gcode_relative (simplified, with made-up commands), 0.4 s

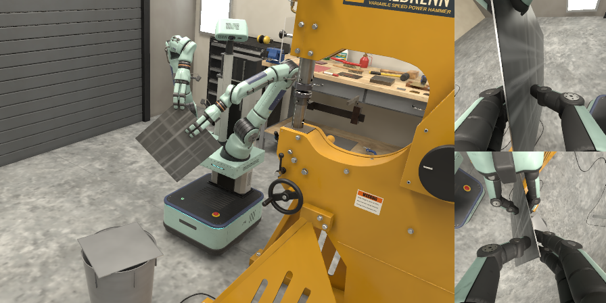R 487 99 1016, 36 21 -91, 79 45 42, 0, tips 0 -9 175, 15 9 177, -15 9 177. L 468 156 895, 63 -42 -65, -71 -65 -27, 0, tips 0 10 175, 15 -8 177, -15 -8 177. Camera 1869 1319 1635, -76 -51 -42, -58 81 8

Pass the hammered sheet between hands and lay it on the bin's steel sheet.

T2 G91 G1 X-0.6 Y0.3 Z1.4
T2 M100 (thumb) 0.0 25.5 13.7
T2 M100 (index) 0.0 -15.5 7.6
T2 M100 (middle) 0.0 -17.1 8.5
